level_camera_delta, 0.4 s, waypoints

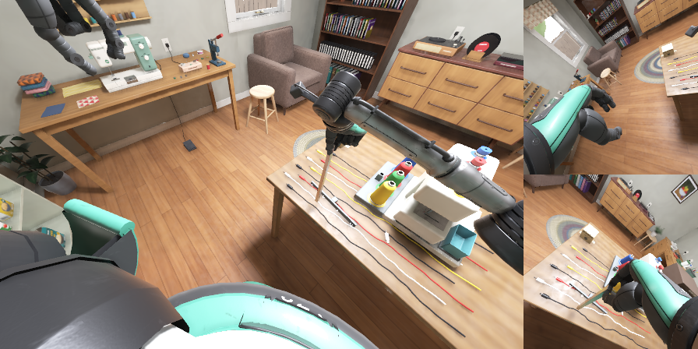R 199 343 375, 2 100 1, 76 -2 65, 1, tips 16 36 124, 16 59 125, 7 45 62, -10 43 56, -22 41 51. L -272 97 338, 5 99 13, -34 13 -93, 40, tips 15 -19 125, 24 -74 126, 6 -74 125, -10 -40 66, -21 -40 59. Base. Head 20 48. Camera 644, -1 77 64, 100 2 0

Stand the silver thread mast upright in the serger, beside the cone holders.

R572448522501500501499t501508498i501492497m500500500r500500499l501500500 L500500500500500500501t500500500i500499500m500500500r500500500l500500500 B500500500
